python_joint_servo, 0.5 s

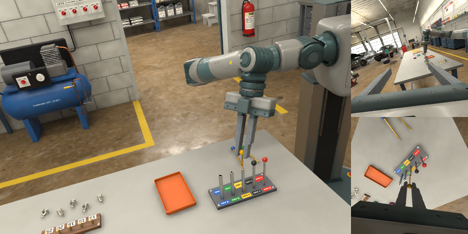R joints -1 89 23 117 79 -102 66, 463 -611 168, 26 -24 -94, 69 73 0, 15. L joints 46 33 -20 124 -84 58 -23, 542 36 290, 19 -98 -7, -97 -18 -15, 128. Torso joints 621. Camera 1068 -781 664, -87 0 -50, 8 99 -15
right.servo_j([-0.022, 1.561, 0.402, 2.036, 1.387, -1.778, 1.152])
right.gripper.move(0.015)
left.servo_j([0.798, 0.570, -0.341, 2.170, -1.469, 1.013, -0.397])
left.gripper.move(0.128)
torso.move(0.621)

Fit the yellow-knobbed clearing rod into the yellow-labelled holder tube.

right.servo_j([-0.098, 1.458, 0.415, 2.081, 1.269, -1.763, 1.154])
right.gripper.move(0.010)
left.servo_j([0.794, 0.570, -0.340, 2.171, -1.468, 1.012, -0.400])
torso.move(0.622)
